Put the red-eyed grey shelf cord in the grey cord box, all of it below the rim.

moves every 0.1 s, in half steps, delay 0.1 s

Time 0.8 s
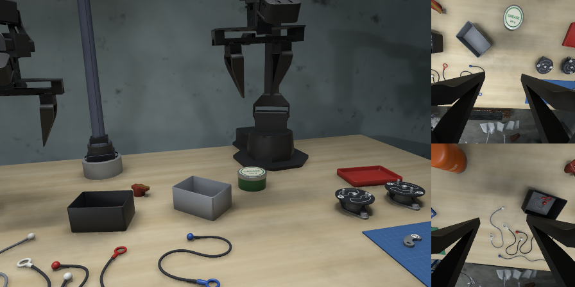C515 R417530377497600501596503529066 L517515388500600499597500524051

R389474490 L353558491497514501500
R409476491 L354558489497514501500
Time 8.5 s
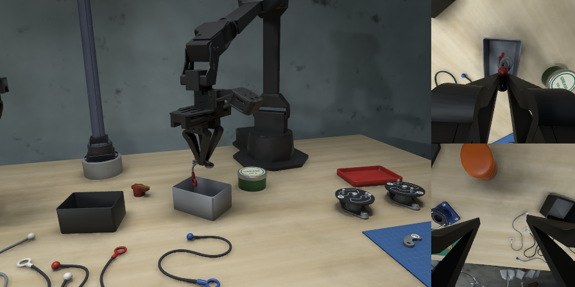C515 R397529376498600501596502529066 L495549395496600498550503587008

L501592498
L499576497
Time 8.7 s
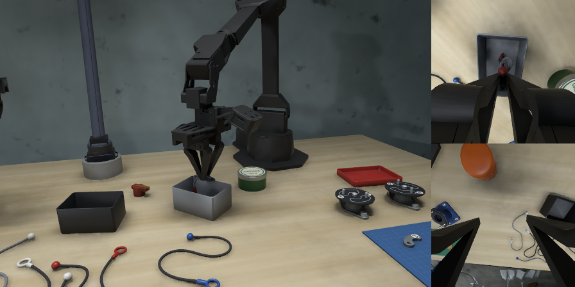C515 R397529376498600501596502529066 L495559395497600498549503587008

L499550497
hold
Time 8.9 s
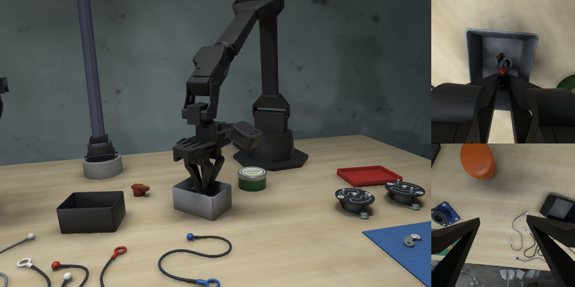C515 R397529376498600501596502529066 L495564395497600498549503587008

L500510500
hold
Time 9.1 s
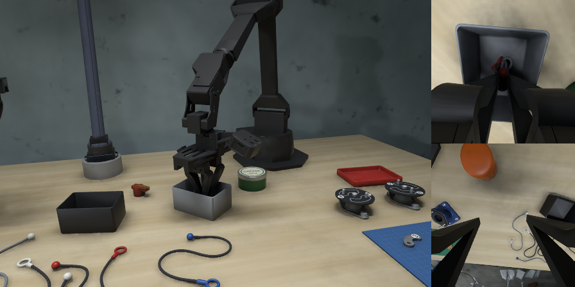C515 R397529376498600501596502529066 L495567395497600498549503587008

hold
L500500500500498500515
